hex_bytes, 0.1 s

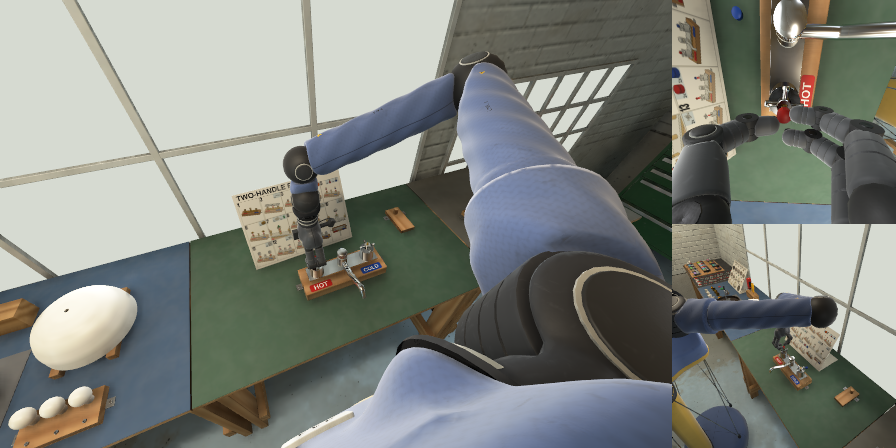R -82 700 524, -1 100 0, 38 0 -93, 7, tips 0 -17 159, 15 16 161, -15 9 158. Base. Camera 849, 0 71 70, 100 0 0

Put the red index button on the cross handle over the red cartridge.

7FF7FF81E800800800FFF800800800800800800800800800800800800
